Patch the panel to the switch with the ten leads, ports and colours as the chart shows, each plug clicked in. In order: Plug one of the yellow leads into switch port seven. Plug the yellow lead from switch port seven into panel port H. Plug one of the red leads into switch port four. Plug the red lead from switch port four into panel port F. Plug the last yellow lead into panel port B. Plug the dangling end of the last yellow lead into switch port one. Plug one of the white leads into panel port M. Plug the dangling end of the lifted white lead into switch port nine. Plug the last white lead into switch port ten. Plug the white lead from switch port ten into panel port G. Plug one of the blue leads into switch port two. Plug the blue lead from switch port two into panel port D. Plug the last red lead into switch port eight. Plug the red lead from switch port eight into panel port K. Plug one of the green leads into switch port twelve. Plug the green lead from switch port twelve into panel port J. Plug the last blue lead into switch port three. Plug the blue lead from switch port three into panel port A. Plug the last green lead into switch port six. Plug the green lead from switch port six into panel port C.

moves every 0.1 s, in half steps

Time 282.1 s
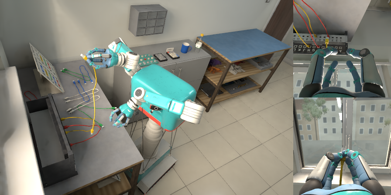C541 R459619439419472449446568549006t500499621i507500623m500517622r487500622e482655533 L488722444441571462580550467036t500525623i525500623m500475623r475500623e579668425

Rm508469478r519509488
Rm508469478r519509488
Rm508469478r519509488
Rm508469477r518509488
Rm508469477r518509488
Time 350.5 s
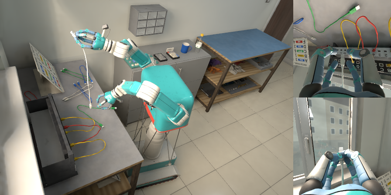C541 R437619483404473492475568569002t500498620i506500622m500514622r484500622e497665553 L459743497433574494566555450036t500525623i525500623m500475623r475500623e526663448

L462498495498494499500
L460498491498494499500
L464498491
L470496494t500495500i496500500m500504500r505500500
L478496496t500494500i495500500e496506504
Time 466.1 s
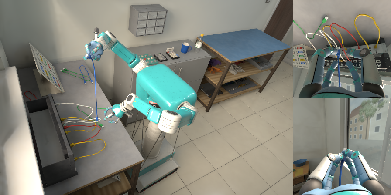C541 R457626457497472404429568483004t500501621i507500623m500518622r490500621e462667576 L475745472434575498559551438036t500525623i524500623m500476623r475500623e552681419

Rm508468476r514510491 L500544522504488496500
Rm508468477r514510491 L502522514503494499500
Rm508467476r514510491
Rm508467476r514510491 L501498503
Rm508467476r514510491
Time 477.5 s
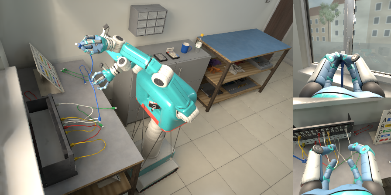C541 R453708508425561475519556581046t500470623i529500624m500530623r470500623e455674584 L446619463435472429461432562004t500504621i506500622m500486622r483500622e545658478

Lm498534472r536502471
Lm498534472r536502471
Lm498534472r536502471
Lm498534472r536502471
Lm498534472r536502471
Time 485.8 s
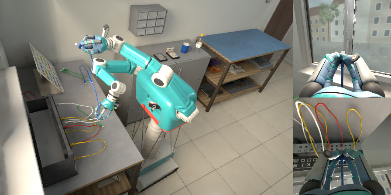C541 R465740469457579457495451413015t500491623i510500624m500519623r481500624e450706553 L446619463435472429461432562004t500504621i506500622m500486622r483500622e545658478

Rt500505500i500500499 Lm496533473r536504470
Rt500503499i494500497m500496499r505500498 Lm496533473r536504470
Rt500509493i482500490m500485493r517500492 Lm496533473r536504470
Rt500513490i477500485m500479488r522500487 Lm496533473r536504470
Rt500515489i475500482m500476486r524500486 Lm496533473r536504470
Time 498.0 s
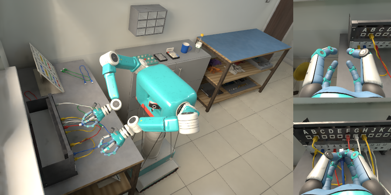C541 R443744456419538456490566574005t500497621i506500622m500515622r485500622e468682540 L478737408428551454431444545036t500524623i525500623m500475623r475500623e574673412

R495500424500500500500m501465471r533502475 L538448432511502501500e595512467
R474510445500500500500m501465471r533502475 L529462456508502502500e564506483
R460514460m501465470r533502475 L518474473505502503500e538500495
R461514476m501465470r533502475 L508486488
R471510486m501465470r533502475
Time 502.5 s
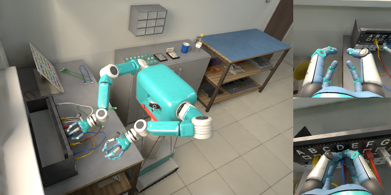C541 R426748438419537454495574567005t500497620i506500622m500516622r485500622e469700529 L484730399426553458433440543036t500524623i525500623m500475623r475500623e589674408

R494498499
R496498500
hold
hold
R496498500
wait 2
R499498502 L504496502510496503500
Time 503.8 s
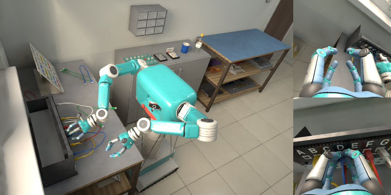C541 R426748438419537454495574567010t500495621i509500623m500518622r482500623e469699529 L489726401429560463439421491036t500524623i525500623m500475623r475500623e595676407

Rt500497499i503500499m500504499r497500499 L529476510568454520500
R504498502t500487501i511500499m500510500r490500500 L528476512568450520500
R507498504t500487502i511500500m500511501 L528478512567450518500e523498503
R512494508t500489502m500506501r494500501 L528476512565448517500
R524488514t500494501m500500501r501500501 L528474512564446514500
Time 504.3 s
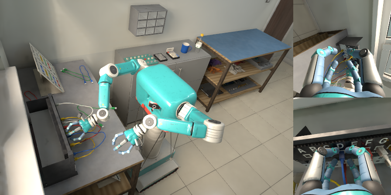C541 R428748439419537454495574567034t500481623i520500623m500528623r473500623e469699530 L496721404433568471474441423036t500524623i525500623m500475623r475500623e603677407

R535484520m500495500r505500500e503472508 L529476510564446514500
R546478525m500494500r505500500e505462512 L529476510564444514500
R554470531r503500500e508454515 L528476512564444512500
R560464532 L528476512563442509500
R560460532 L528476512561440508500
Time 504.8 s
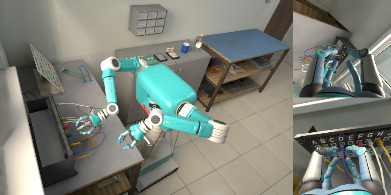C541 R442741446419536454495574567030t500479623i521500623m500522623r478500623e471688533 L504715407438576479528496404036t500524623i525500623m500475623r475500623e608677407

R547466526 L529476510559438507500
R530474517 L528478512557440506500e514494507
R516486508 L524480510552446503500
L521482508544454502500
L515486505530466502500
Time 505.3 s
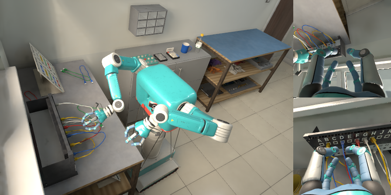C541 R447737449419537454495574567030t500479623i521500623m500522623r478500623e472683535 L510711409444581487569537438036t500524623i525500623m500475623r475500623e612676408

L509490504517478502500
L505494503507490499500
hold
hold
hold
B499500506
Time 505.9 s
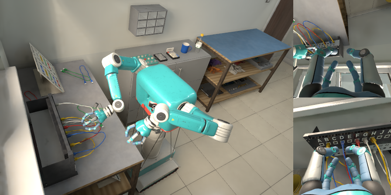C541 R447737449419537454495574567030t500479623i521500623m500522623r478500623e472683535 L511710409445582487573540445036t500524623i525500623m500475623r475500623e612676408

B498500516
B497500529
B495501540
R503496499 L504498500 B493502549
B492503558
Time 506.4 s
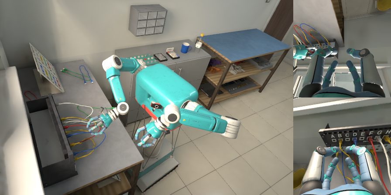C541 R459737439424537446488574567030t500479623i521500623m500522623r478500623e474683527 L526710406446582481578540453036t500524623i525500623m500475623r475500623e627676416

B491505567
R503498499 B490507576
L502498501 B490509582
B490511588
L503498499 B490513590
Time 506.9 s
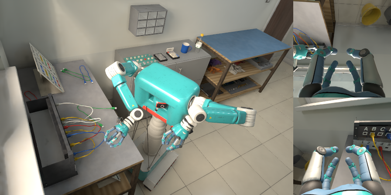C541 R488737421439537429473574562030t500479623i521500623m500522623r478500623e482683510 L561710405452582469587540473036t500524623i525500623m500475623r475500623e656677438

R502498501498500499500 B491515592
B492517593
B494519590
B495522580
B496524567
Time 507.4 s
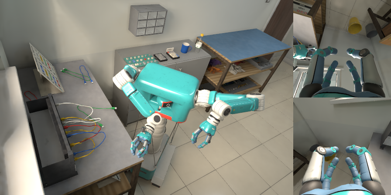C541 R524737408461536416457574552030t500479623i521500623m500521623r478500623e494683492 L599710412462582457591540497036t500524623i525500623m500475623r475500623e682677470

B497527554
R497498501 B498528543
L500498500 B499530527
L496498498 B500531512
R496496503
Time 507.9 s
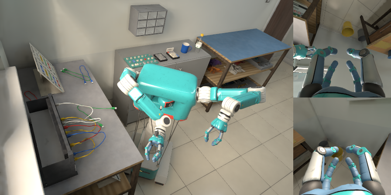C541 R541737403472537411451574546030t500479623i521500623m500521623r478500623e501683483 L615710417468582453591540509036t500524623i525500623m500475623r475500623e690677485

hold
hold
hold
L499498502
hold
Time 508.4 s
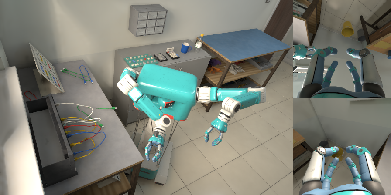C541 R540737403472537411451574546030t500479623i521500623m500521623r478500623e501683483 L614710416468582453591540509036t500524623i525500623m500475623r475500623e690677485

hold
hold
hold
R487494512502502496500t500497500i503500500m500503500r497500500 B500500500
R471490526503504490500t500495500i505500500m500505500r496500500
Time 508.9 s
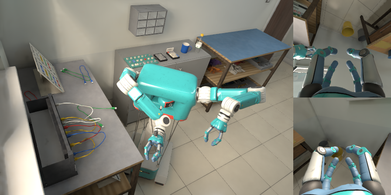C541 R539737404471537412452574547031t500478623i522500623m500522623r478500623e499682484 L614710417468582453591540508036t500524623i525500623m500475623r475500623e689676484

R446482547505506480500r496500500
R421478564506510474500
R407476574508514470500
R403478579512516468500 L501496503
R401476582512516468500e387474574
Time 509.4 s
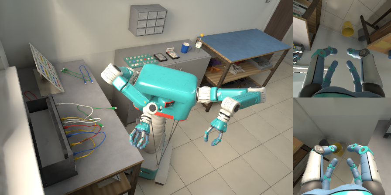C541 R518732421473550418476580556039t500474623i526500623m500526623r474500623e474674495 L614710417468582453591540508036t500524623i525500623m500475623r475500623e689676484

R401474582512518468500e393480585
R399474582511520470500e395492595
R399476582511520470500e399504604
R399476582511522470500e406512612
R399474582512522472500e416522619
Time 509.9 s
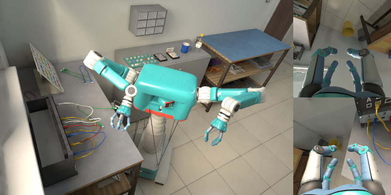C541 R491727443476565428511576564039t500474623i526500623m500526623r474500623e446673522 L614710417468582453591540508036t500524623i525500623m500475623r475500623e689676484

R399476582513522473500e428532623
R399476582513524473500
R400476580513524473500
R400476580512526475500
R400476580512526477500
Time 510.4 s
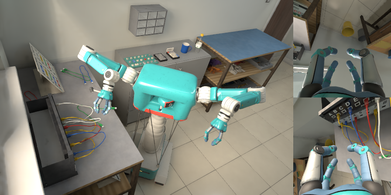C541 R464721465480578441543561566039t500474623i526500623m500526623r474500623e430686554 L614710417468582453591540508036t500524623i525500623m500475623r475500623e689677484

R400476580513526478500
R399476582513528478500
R400476580515528479500
R399480582514530480500 L500498500
R398486579515532483500e501538538
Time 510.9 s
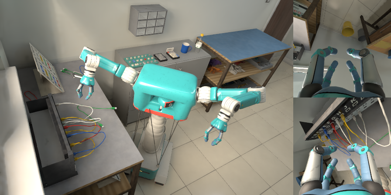C541 R436715487484588455570542558039t500474623i526500623m500526623r474500623e428700575 L614710417468582453591540508036t500524623i525500623m500475623r475500623e689677484

R400494575515532483500e502532528
R400500571515530483500e503524521
R398510570517530484500e503516517
R397518567516532486500e503510513
R396528565516534486500e504504511
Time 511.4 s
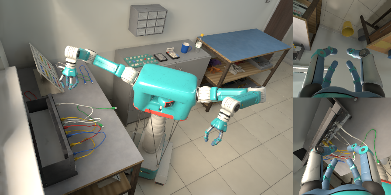C541 R409717507489596472589521539039t500474623i526500623m500526623r474500623e429706581 L614710417468582453591540508036t500524623i525500623m500475623r475500623e689676484

R395536564518534487500e501500503
R396540560517532488500e498494495
R399542559516532490500e497488487
R408540555517530493500e496484480
R422534544516526495500
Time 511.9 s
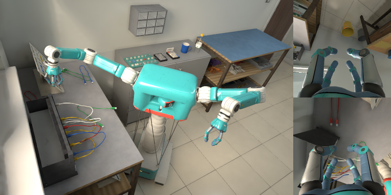C541 R381729524496599490599506512039t500474623i526500623m500526623r474500623e428704579 L614710417468582453591540508036t500524623i525500623m500475623r475500623e689677484

R445522531510518498500
R466512519506512501500
R484504510
hold
R500498500500500500500
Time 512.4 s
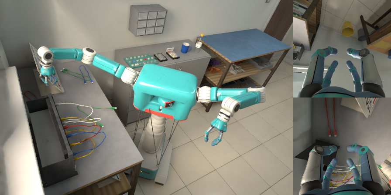C541 R372732529496600496600504503039t500474623i526500623m500526623r474500623e428701575 L614710417468582453591540508036t500524623i525500623m500475623r475500623e689677484

hold
hold
hold
hold
R495510497
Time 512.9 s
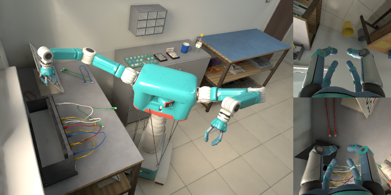C541 R372732529496600496600504503039t500474623i526500623m500526623r474500623e428701575 L614710417468582453591540508036t500524623i525500623m500475623r475500623e689676484

R487526494
R480546490
R474562485
R470568483
R474566485
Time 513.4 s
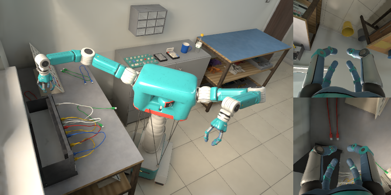C541 R367746525497600497600503503039t500474623i526500623m500526623r474500623e427700570 L614710417468582453591540508036t500524623i525500623m500475623r475500623e689677484

R478564487
R482562491
R486560493
R490558493
R492556494e494514481
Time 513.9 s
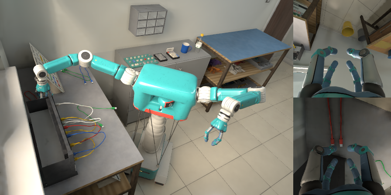C541 R362764522496600496600504502039t500474623i526500623m500526623r474500623e425700561 L614710417468582453591540508036t500524623i525500623m500475623r475500623e689677484

R493554496
R495546497500498500500
R496530496
R498512499
hold
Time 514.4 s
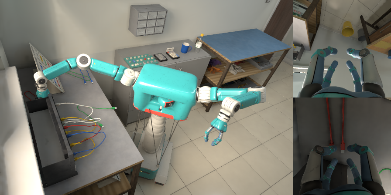C541 R361775521497600496600504503039t500474623i526500623m500526623r474500623e424703557 L614710417468582453591540508036t500524623i525500623m500475623r475500623e689676484

hold
hold
hold
hold
hold
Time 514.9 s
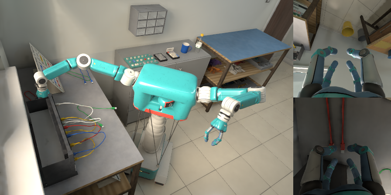C541 R361775521497600496600504503039t500474623i526500623m500526623r474500623e424703557 L614710417468582453591540508036t500524623i525500623m500475623r475500623e689676484

R500512500
R501528498498498499500
R501538498
R501538498499498502500
R500532500
